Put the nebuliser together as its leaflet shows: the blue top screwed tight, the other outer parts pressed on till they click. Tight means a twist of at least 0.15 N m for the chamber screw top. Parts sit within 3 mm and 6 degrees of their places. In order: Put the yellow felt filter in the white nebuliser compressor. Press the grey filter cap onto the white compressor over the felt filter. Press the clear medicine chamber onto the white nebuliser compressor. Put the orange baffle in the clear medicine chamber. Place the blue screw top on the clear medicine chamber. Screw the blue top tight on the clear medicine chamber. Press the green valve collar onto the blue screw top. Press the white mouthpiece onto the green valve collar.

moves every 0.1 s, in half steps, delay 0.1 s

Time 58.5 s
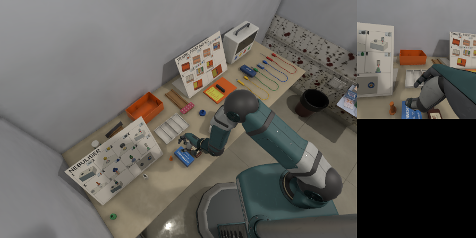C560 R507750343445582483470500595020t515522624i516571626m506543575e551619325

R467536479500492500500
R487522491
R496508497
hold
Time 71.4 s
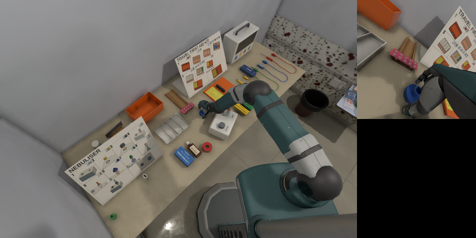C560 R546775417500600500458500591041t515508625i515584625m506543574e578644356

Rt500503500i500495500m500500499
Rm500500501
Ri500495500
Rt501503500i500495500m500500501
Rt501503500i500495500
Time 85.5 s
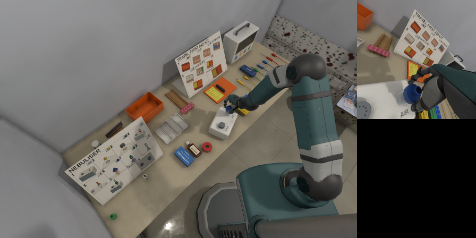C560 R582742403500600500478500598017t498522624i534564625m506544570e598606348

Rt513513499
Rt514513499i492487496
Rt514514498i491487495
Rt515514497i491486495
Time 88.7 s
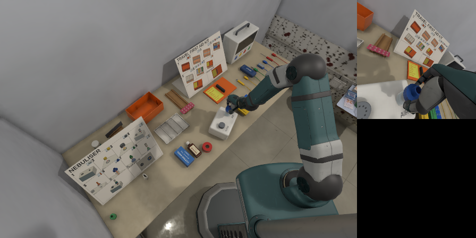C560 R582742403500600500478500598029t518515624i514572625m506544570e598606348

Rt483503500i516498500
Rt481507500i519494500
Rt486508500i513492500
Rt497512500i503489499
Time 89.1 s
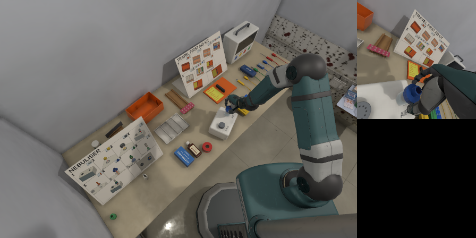C560 R582742403500600500478500598028t503515624i529572625m506544570e598606348

Rt507516500i494484497
Rt511518499i491483495
Rt514513500i492486496
Ri491487495
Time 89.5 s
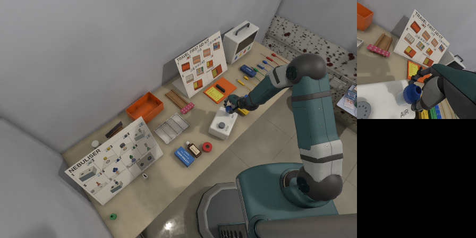C560 R582742403500600500479500598016t499523625i533564625m506544570e598606348

Rt515512498i491487495
Rt515513498i490487495
Rt515514497i490486495
Rt515516497i491486495
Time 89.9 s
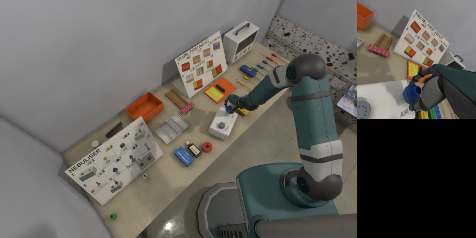C560 R582742403500600500478500598021t504520625i529566625m506544570e598606348

Rt514518496i492484495
Rt513519496
hold
Rt504500499i498502500
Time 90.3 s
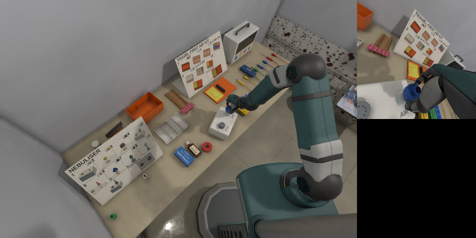C560 R582742403500600500478500598025t514517625i517569625m506544570e598606348

Rt502497499i498505500
Rt501496500i499505500
R500500500t495498500i505503500
Rt487501500i513499500
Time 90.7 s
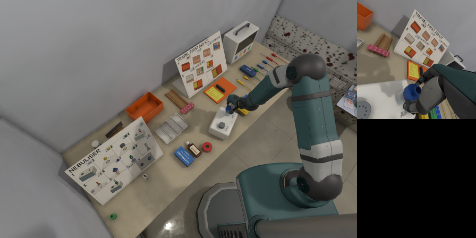C560 R582742403500600500478500598030t517514624i514573625m506544570e598606348

Rt481505500i518495500
Rt483507500i516493500
Rt492510500i507490499
Rt504515500i498486498
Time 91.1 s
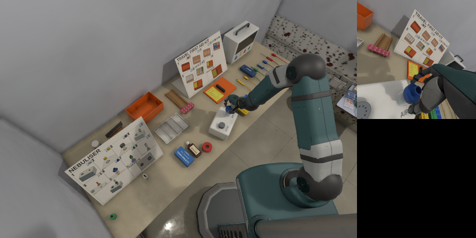C560 R582742403500600500478500598026t500516625i532570626m506544570e598606348

Rt511519499i492483496
Rt514513500i492486496
Rt513512499i491487495
Rt514512499i491487495
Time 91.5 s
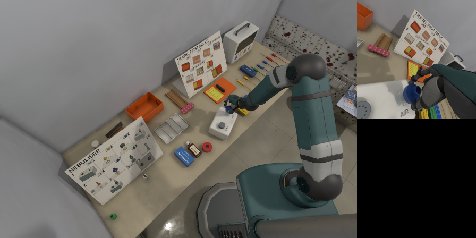C560 R582742403500600500479500598015t499524625i533564625m506544570e598606348

Rt514513498i491487495
Rt515514497i491487495
Rt515515497i491486495
Rt515516496i492485495
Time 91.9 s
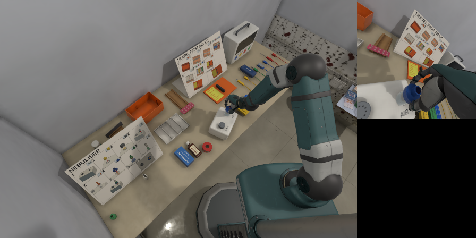C560 R582742403500600500478500598021t505520625i527566625m506544570e598606348

Rt513518496i493484495
Rt511519495
Rt505500500i496501500
Rt502498499i498504500
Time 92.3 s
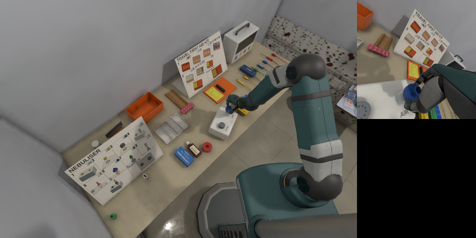C560 R582742403500600500478500598025t516517625i516569625m506544570e598606348

Rt501496500i498506500
R500500500t497497500i502504500
Rt490499500i510501500
Rt482503500i517496500
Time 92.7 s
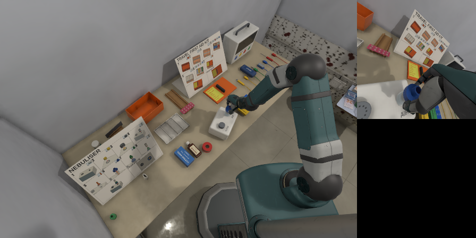C560 R582742403500600500478500598031t517513625i514574625m506544570e598606348

Rt481507500i518493500
Rt488509500i511492499
Rt500513500i501488498
Rt509518499i493484496
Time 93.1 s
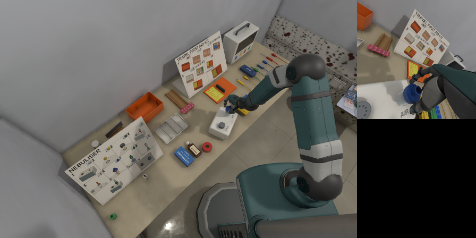C560 R582742403500600500478500598024t497518625i534568625m506544570e598606348

Rt512518498i491483495
Rt514512499i492486496
Rt514512499i491486496
Rt515512498i490487495
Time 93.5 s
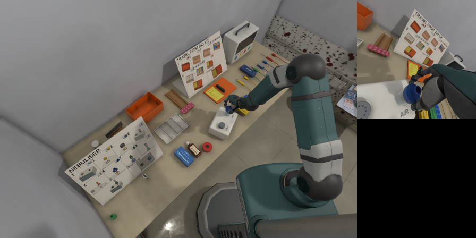C560 R582742403500600500479500598017t500523624i533564625m506544570e598606348

Rt515513498i490486495
R499500498t516514497i491486495
Rt515516497i491485495
Rt515517496i492485495
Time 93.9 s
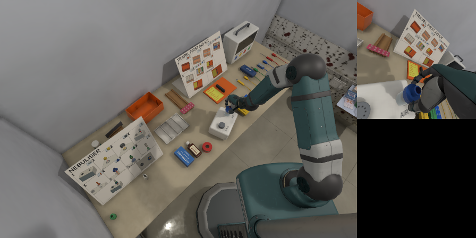C560 R582742403500600500479500598023t506518625i524568625m506544570e598606348

Rt513519496
Rt511519496
Rt504499500i498502500
Rt502496499i498505500
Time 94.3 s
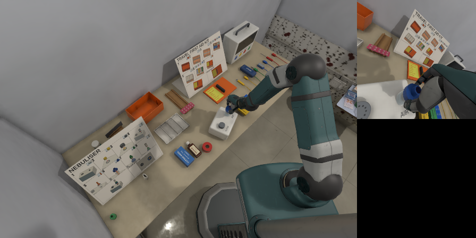C560 R582742403500600500478500598025t517517625i515569625m506544570e598606348

Rt500496500i500505500
Rt493498500i507503500
Rt485502500i515499500
Rt480506500i518494500
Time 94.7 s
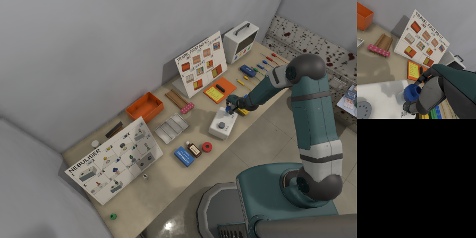C560 R582742403500600500478500598032t514513625i518574625m506544570e598606348

Rt485508500i514492500
Rt495511500i505489499
Rt506516499i496485497
Rt511518499i491483496
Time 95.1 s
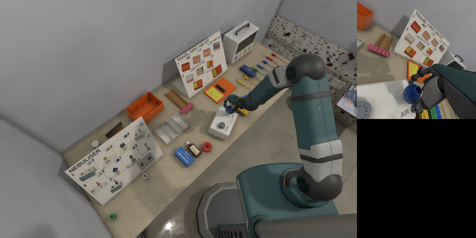C560 R582742403500600500478500598018t498522625i534565625m506544570e598606348

Rt513513499
R500500500t513512499i491487496
Rt514512499i491487495
Rt514513498i490487495
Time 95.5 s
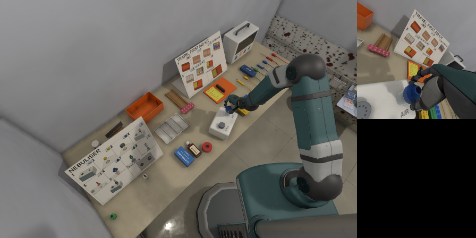C560 R582742403500600500479500598019t502521625i530565626m506544570e598606348

Rt515514497i491487494
Rt515516496i492486494
Rt514517496i493485495
Rt513518496i494484495
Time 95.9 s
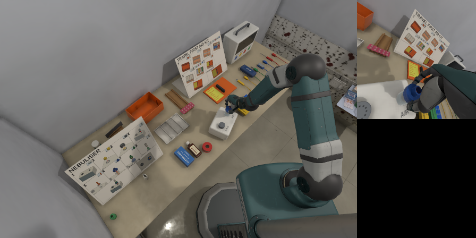C560 R582742403500600500478500598024t510518625i522568625m506544570e598606348

hold
Rt504500499i496501500
Rt502497499i498504500
Rt501496499i499505500
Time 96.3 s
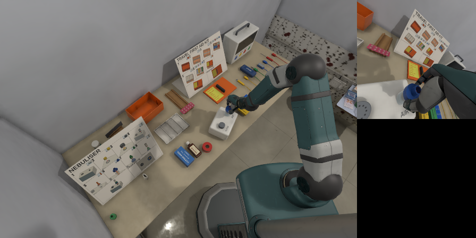C560 R582742403500600500478500598027t518516625i515570625m506544570e598606348

R500500500t496497500i504504500
Rt487500500i511500500
Rt481504500i518496500
Rt481507500i517493500
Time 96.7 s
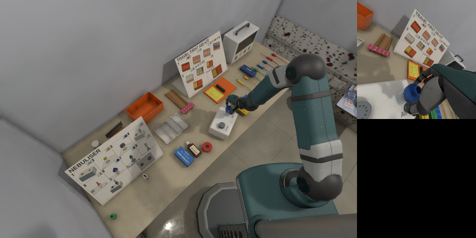C560 R582742403500600500478500598031t511513624i521574625m506544570e598606348

Rt490509500i509491499
Rt502514500i499487498
Rt510518499i492483496
Rt514514500i491485496
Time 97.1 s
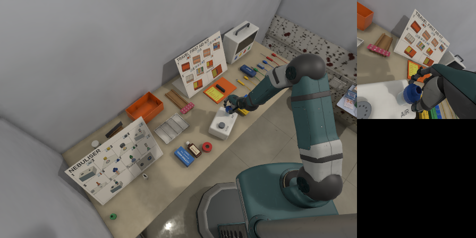C560 R582742403500600500478500598017t498523624i533564625m506544570e598606348

hold
Rt514512499i491487496
Rt514513498i491486495
Rt515514497i491486495
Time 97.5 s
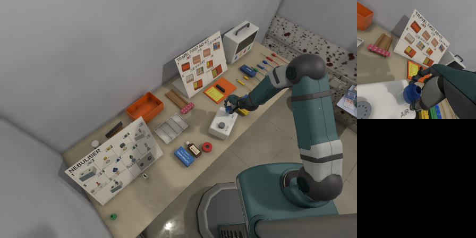C560 R582742403500600500478500598019t502521625i530565625m506544570e598606348

Rt515515497i491486495
Rt515516496i492485495
Rt513518496i493484495
Rt511519496i495484495
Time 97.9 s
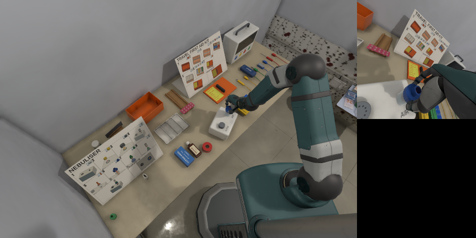C560 R582742403500600500478500598024t512517625i520568626m506544570e598606348

Rt505500500i495501500
Rt503498500i498503500
Rt501496499i499505500
R500500500t499497500i502504500
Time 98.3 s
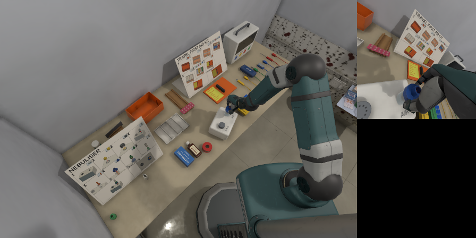C560 R582742403500600500478500598028t517515625i514571626m506544570e598606348

Rt491499500i508502500
Rt483502500i515498500
Rt480507500i518494500
Rt486508500i513492500
